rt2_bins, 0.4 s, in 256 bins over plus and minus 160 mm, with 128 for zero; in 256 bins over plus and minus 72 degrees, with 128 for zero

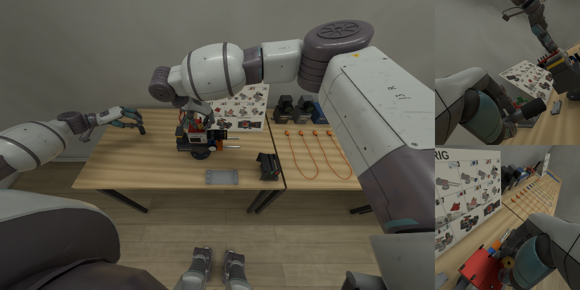R 557 157 223, -2 9 -100, 33 -94 -9, 19, tips 21 38 153, 34 77 155, 9 79 155. L 590 515 156, 40 -50 -77, -47 61 -64, 14, tips 22 -40 153, 34 -73 155, 9 -74 154. Base. Head 8 54. Camera 102 10 718, 58 8 -81, 14 -99 0

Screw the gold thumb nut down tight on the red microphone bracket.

0 128 128 129 128 128 128 212 127 121 129 130 133 129 128 132 129 128 128 128 128 128 128 255 128 128 128 128 128 128 128 128 128 128 128 128 128 128
